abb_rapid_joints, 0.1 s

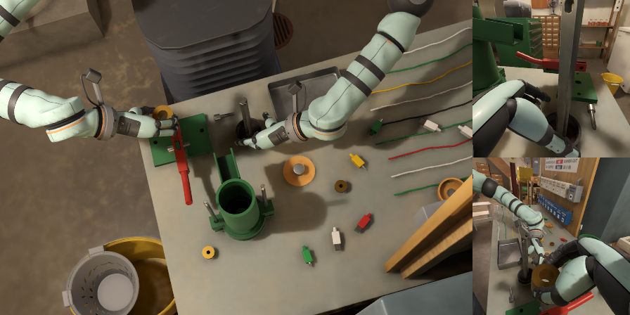R joints 46 75 -37 122 131 -61 28, 382 -143 230, -43 44 -79, 71 71 1, 35, tips 12 16 104, 19 62 105, 5 63 105. L joints 58 46 -72 91 136 -51 -5, 391 25 50, -61 -35 -71, -50 87 0, 55, tips 13 7 104, 13 -85 105, 5 -37 63. Torso joints 245. Base. Camera 879 -21 1303, -33 0 -94, 26 96 -9
T_ROB_R: MoveAbsJ [46.3,75.5,-36.6,121.7,130.5,-61.2,27.8], vmax, fine, tool0;
T_ROB_R: g_MoveTo 34.5;
T_ROB_R: Set_thumb [12.1,15.6,104.2];
T_ROB_R: Set_index [19.4,62.3,105.1];
T_ROB_R: Set_middle [4.9,63.2,105.3];
T_ROB_L: MoveAbsJ [58.3,45.8,-72.2,91.4,135.7,-50.8,-5.2], vmax, fine, tool0;
T_ROB_L: g_MoveTo 55.0;
T_ROB_L: Set_thumb [12.7,6.8,104.4];
T_ROB_L: Set_index [13.1,-85.0,105.0];
T_ROB_L: Set_middle [4.9,-36.6,62.5];
Set_torso [245.0];
Set_base [0.0,0.0,0.0];

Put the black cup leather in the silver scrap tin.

T_ROB_R: MoveAbsJ [46.4,75.5,-36.6,121.6,130.6,-61.2,27.8], vmax, fine, tool0;
T_ROB_R: g_MoveTo 19.6;
T_ROB_R: Set_thumb [14.3,38.7,97.8];
T_ROB_R: Set_index [19.1,51.2,103.0];
T_ROB_R: Set_middle [4.6,52.0,101.8];
T_ROB_L: MoveAbsJ [56.2,43.9,-72.3,89.3,134.5,-50.2,-7.1], vmax, fine, tool0;
T_ROB_L: g_MoveTo 48.5;
T_ROB_L: Set_thumb [12.7,1.8,104.4];
T_ROB_L: Set_index [13.1,-79.0,105.0];
T_ROB_L: Set_middle [5.2,-36.1,63.2];
Set_base [0.1,-0.2,0.0];
